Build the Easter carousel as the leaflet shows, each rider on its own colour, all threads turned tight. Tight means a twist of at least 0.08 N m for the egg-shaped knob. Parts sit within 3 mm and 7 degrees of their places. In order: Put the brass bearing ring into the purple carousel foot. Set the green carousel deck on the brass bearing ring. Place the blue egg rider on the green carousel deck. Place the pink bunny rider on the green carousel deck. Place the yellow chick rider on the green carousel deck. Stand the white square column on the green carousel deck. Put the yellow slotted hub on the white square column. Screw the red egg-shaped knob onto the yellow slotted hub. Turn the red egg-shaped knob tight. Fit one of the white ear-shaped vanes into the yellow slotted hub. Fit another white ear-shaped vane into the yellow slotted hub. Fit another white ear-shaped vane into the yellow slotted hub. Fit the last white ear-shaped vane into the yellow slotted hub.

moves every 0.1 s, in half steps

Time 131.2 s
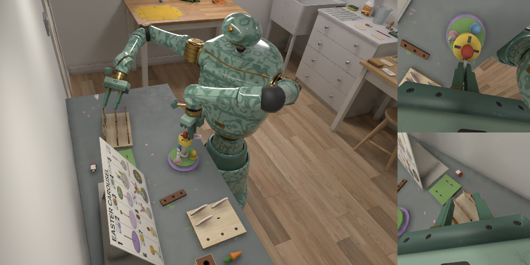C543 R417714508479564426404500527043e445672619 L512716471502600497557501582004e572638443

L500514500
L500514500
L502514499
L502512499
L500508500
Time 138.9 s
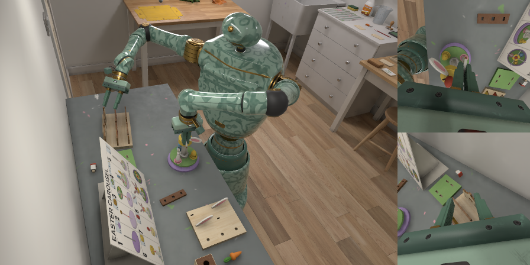C543 R417714508479564426404500527043e445671619 L505710458499600502408500461004e575640440

L488488551500464500500
L487492552502462499500
L487496552502462499500
L487498554500464500500
L487500554501464502500
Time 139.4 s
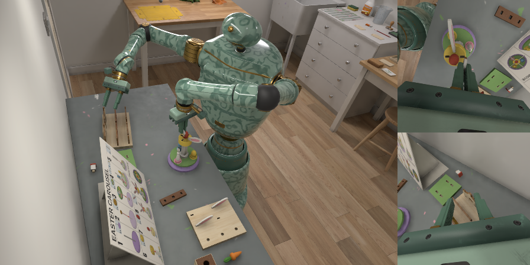C543 R417714508479564426404500527043e445671619 L501708473498600502428500431004e568639445

L487504549501466502500
L490510541500470500500
L493520526500482500500
L499526512500492500500
L502518504
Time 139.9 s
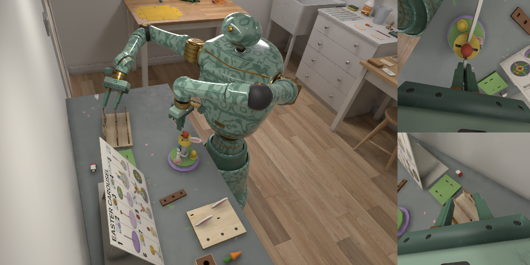C543 R417714508479564426404500527043e445671619 L499713480498600502442500418004e563641448

hold
hold
hold
L500508500
L501516502499500503500
L501518502
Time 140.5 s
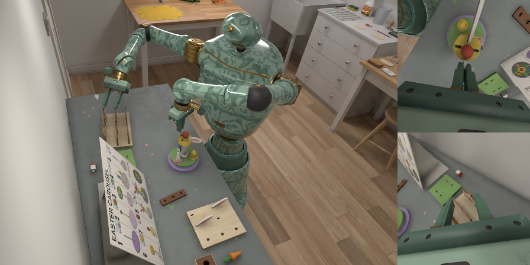C543 R417714508479564426404500527043e445671619 L499715481497600502442499419004e562642447

L500514500
L500514500
L501514502
L503514501
L502512499
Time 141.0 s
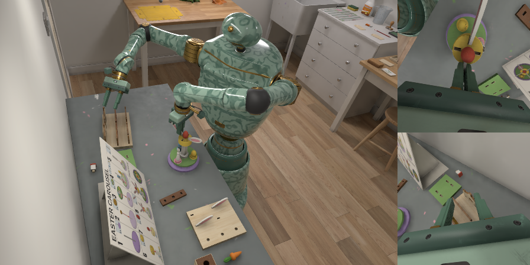C543 R417714508479564426404500527043e445671619 L499720481496600501442499419004e562645447

L500508500
hold
hold
L502498499500500500513
hold
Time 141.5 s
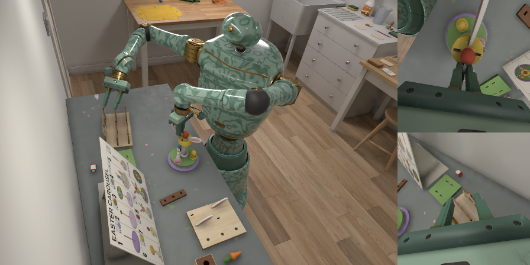C543 R417714508479564426404500527043e445671619 L499721480496600501442499419017e561645447

hold
L501500502
L501496502
L501480502
L501462497
L505452484500496500500
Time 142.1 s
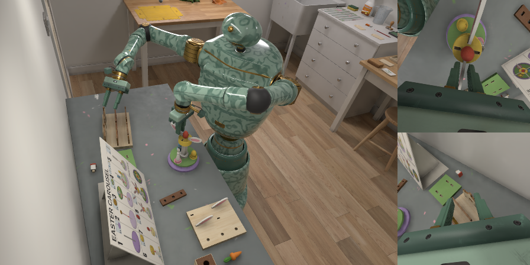C543 R417714508479564426404500527043e445671619 L499717480496600501442499419017e562643447

L510452468499490498500
L515464443499482498500
L523478423500476500500
L528488411499472498500
L527494405499468498510
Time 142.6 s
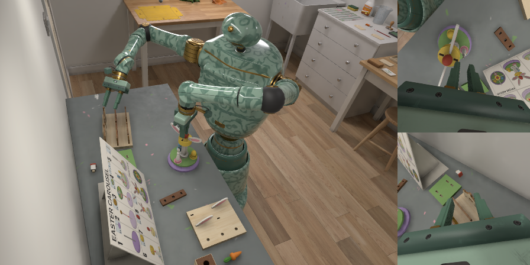C543 R417714508479564426404500527043e445672619 L504708463497600501458499409017e573639442

L527504405499468498500e541500479
L528516407499468498500
L526528407499468498500
L527536409499468498500
L526540412499470498500
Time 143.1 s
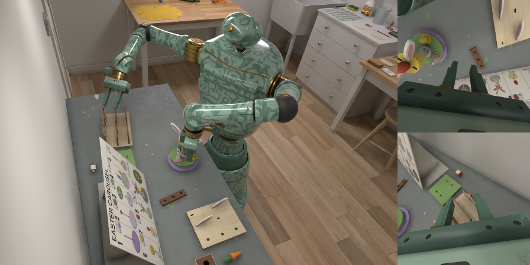C543 R417714508479564426404500527043e445671619 L511714437498600500488500401027e583643436

L526540412499470498500
L525540413500470500500
L525542413500470500500
L526542412497468499500
L526540412497468499500
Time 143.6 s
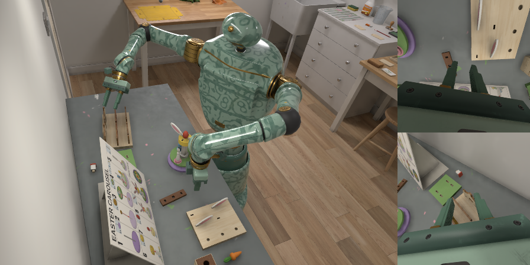C543 R417714508479564426404500527043e445671619 L519725412499600500518500402027e586652432

L525538415499470498500
L524538420500472500500
L518542434498478501500
L512544453497484499500
L506538477
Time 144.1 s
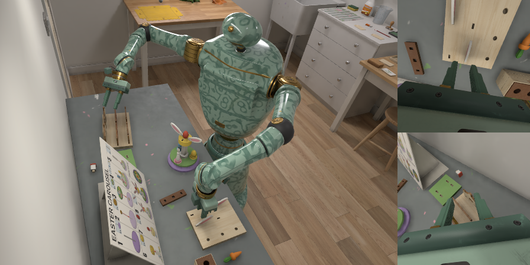C543 R417714508479564426404500527043e445671619 L525737393500600500540500409027e583663431

L502530495500498500500
L500514500
L500502500
hold
hold
L500518500498498501500
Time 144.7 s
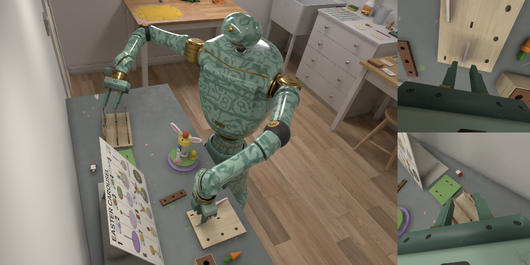C543 R417714508479564426404500527043e445671619 L525741392500600500541500409027e582666431

L500536500
L501544502497500499500
L501544502
L500534500
L500524500
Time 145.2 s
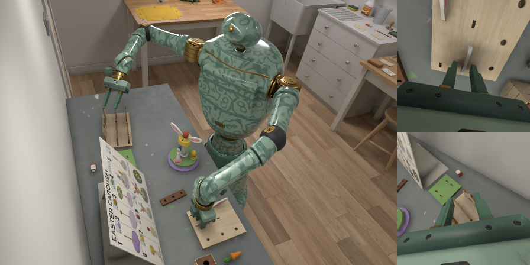C543 R417714508479564426404500527043e445671619 L525752392500600499542499409027e580673432

L500512500
hold
L501498502
L501498502500500500473
hold
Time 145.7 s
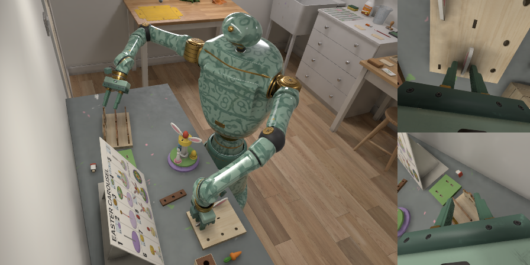C543 R417714508479564426404500527043e445671619 L525754392500600499542499409015e580674432

hold
hold
hold
hold
L500478500
L501456502
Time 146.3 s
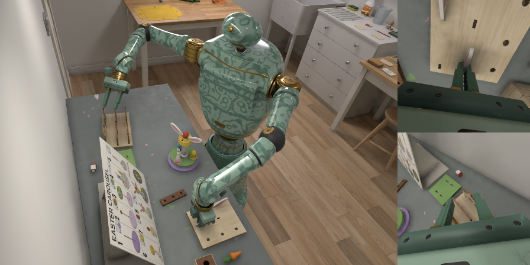C543 R417714508479564426404500527043e445671619 L525752392500600499542499409004e580673432

L497442511500510500500
L493440522500520500500
L493454531500528500500
L492470536502534499500
L488478538502538499500
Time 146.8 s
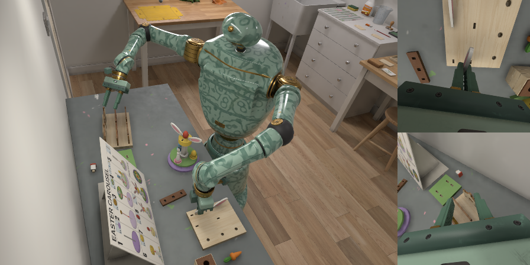C543 R417714508479564426404500527043e445671619 L523739398500600498522498403004e584663431

L489478540502538499500
L491480539500536500500
L490480537501536502500
L490480537502536499500
L489478540502536499500
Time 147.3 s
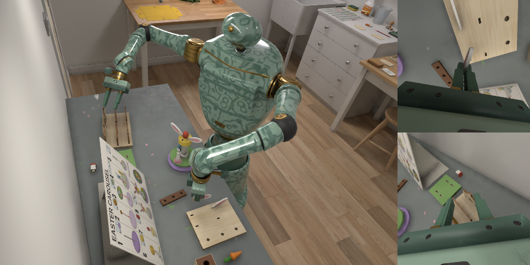C543 R417714508479564426404500527043e445671619 L520734408500600499487499401004e585658431

L489478540500536500500
L490480537500534500500
L490480537500536500500
L488480538500536500500e495478507
L488478538500536500500e491474509
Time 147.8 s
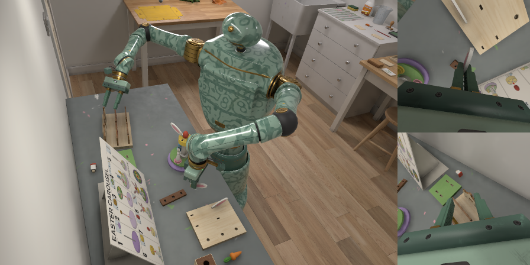C543 R417714508479564426404500527043e445671619 L516728419500600498453499412004e584652432

L489478540502536499500e493480508
L491478539502536499500
L490480537500536500500
L489480540500536500500
L489480540500536500500
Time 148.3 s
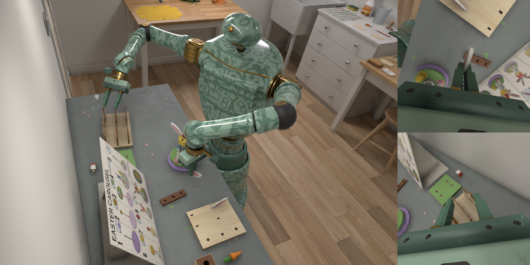C543 R417714508479564426404500527043e445672619 L513723429500600498425499433004e582647434

L490480537500536500500
L490478537500536500500
L489478540500536500500
L489480540500536500500
L490480537500536500500
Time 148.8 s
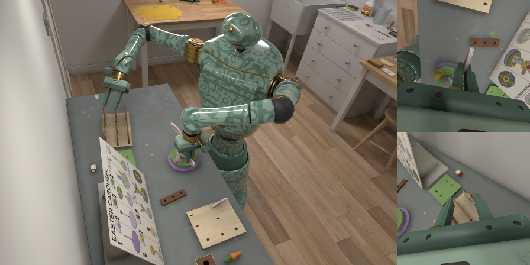C543 R417714508479564426404500527043e445672619 L510717440500600498407499463004e579643437

L490480537501536502500
L488478538501536502500
L490478537500536500500
L491480539500536500500
L489480540500536500500
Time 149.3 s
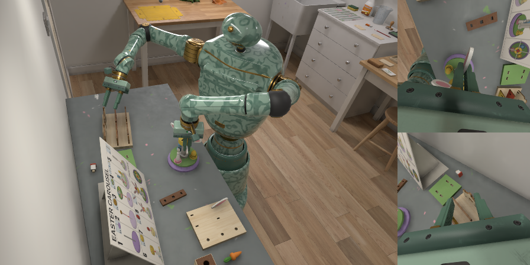C543 R417714508479564426404500527043e445672619 L506711450499600498400499498004e576640440

L488480538500534500500
L488480538500536500500
L490478537500536500500
L491478539501536502500
L489480540501536502500
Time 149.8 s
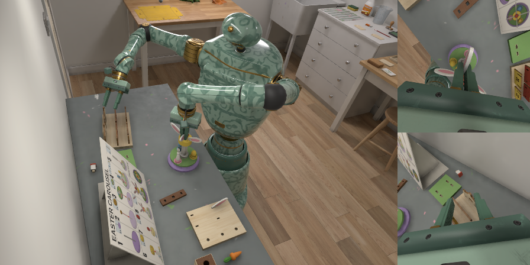C543 R417714508479564426404500527043e445672619 L503706461498600498405499532004e572636444

L488480538500536500500
L491486534500534500500
L492496529500528500500
L496512518500518500500
L497522508
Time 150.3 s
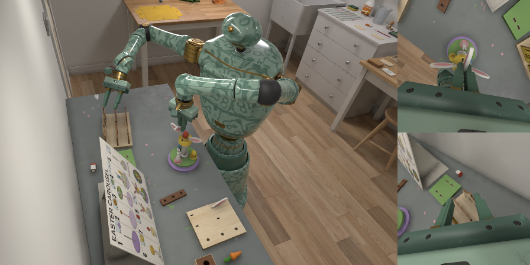C543 R417714508479564426404500527043e445672619 L500704469498600498418500557004e568635447

L499516503501502502500
hold
hold
L503518501498498501500
L503538501
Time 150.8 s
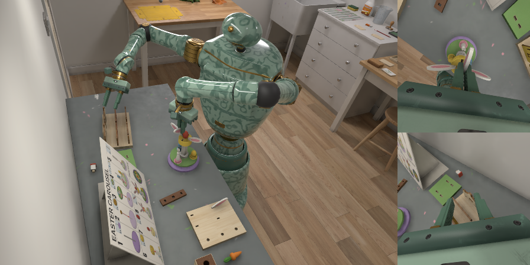C543 R417714508479564426404500527043e445672619 L500708469497600498418499558004e568637446

L503542501498500501500
L503534501
L503526501497500499500
L500518500
L501514502
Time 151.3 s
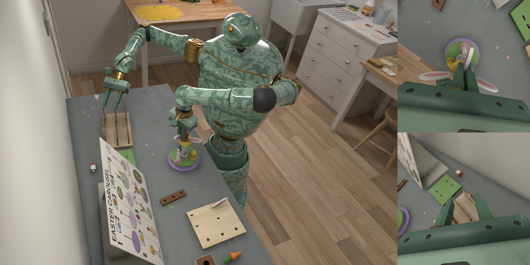C543 R417714508479564426404500527043e445672619 L501717469498600496418500558004e566641445

L501514502
L502514499
L502514499
L500508500
hold
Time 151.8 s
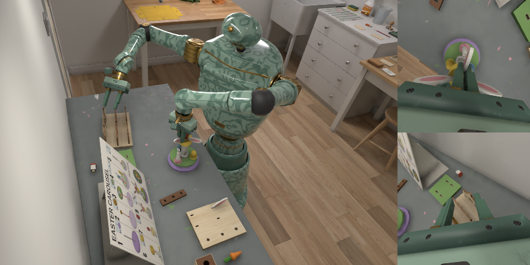C543 R417714508479564426404500527043e445672619 L500721469497600496418500558004e565643445

hold
L503500501501500502513
hold
hold
hold
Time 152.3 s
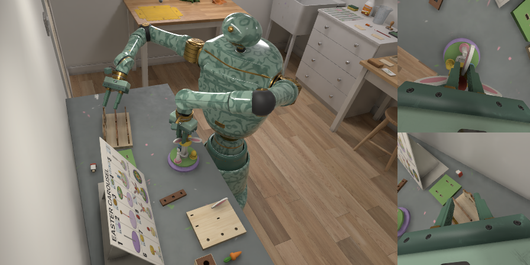C543 R417714508479564426404500527043e445672619 L501721469497600497418499558017e566644444

L500496500
L500478500
L502460499
L505454493
L511460486500504500500
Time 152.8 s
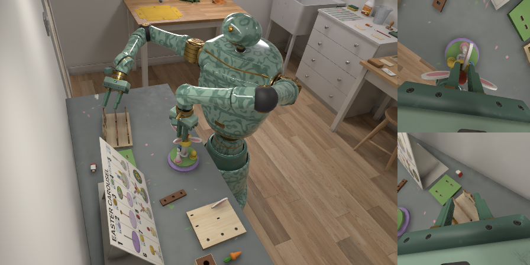C543 R417714508479564426404500527043e445672619 L501714469497600497418499558017e568640445

L524476465499510498500
L539492446501512497500
L551498429502516499500
L559500418502520499510
L560504412502520499500e569498473
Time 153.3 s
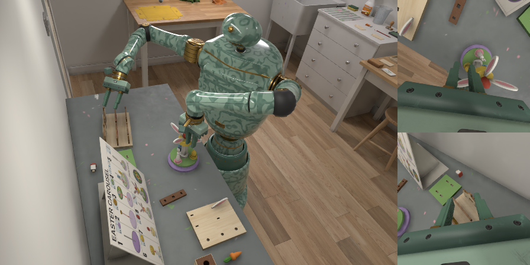C543 R417714508479564426404500527043e445672619 L512711453497600498427499568027e582638438

L561510414502520499500
L560520417499522498500
L557532419499522498500
L554546422501522497500
L552558426501522497500
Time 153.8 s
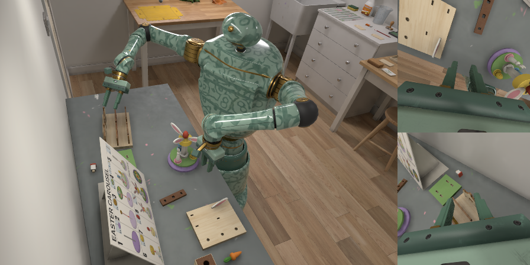C543 R417714508479564426404500527043e445671619 L529718430499600500443499582027e599643432

L549564429499520498500
L546566438499518498500
L537566449500516500500
L526562464500512500500
L515548481
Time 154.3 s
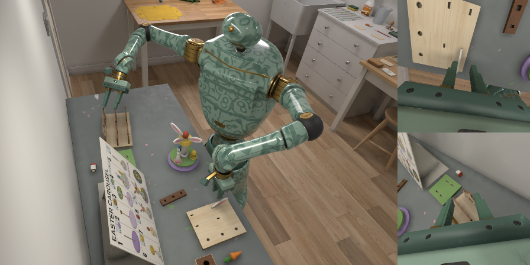C543 R417714508479564426404500527043e445671619 L540737414500600501457499590027e605654428

L505532493500502500500
L502516499
hold
hold
hold
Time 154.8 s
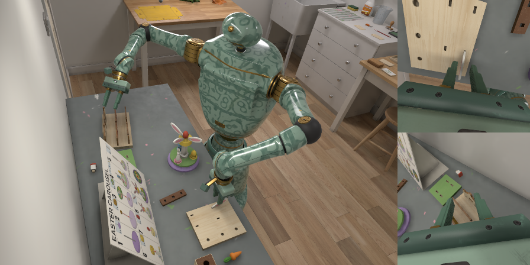C543 R417714508479564426404500527043e445671619 L541741413500600501458499591027e604656428

L500516500498500501500
L499536498
L499544498498500501500
L500544500
L501536502
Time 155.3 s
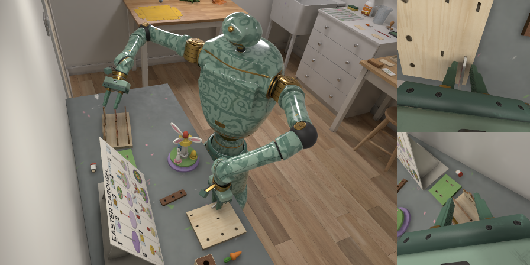C543 R417714508479564426404500527043e445671619 L540751413500600500458500591027e603662427

L501524502
hold
hold
L500500500
L502500499500498500473
hold
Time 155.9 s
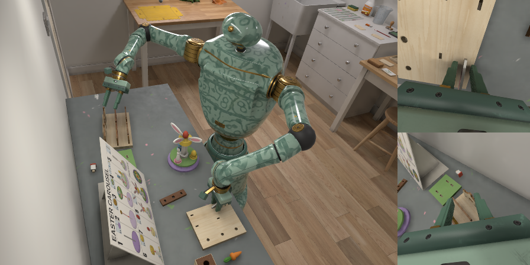C543 R417714508479564426404500527043e445671619 L540754413500600500457500590022e602664427

hold
hold
hold
hold
L501480502
L499458503
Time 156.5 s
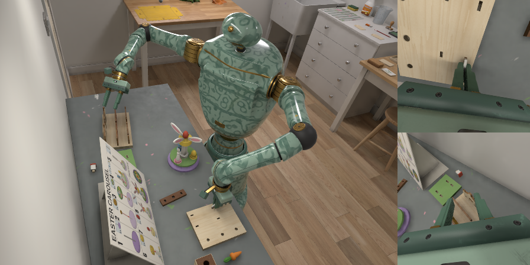C543 R417714508479564426404500527043e445671619 L541751413499600499457500590004e603663427

L492440511499498498500
L483430524499496498500e495454507
L469432545502490499500e482454509
L461438563502484499500
L456440570502484499500
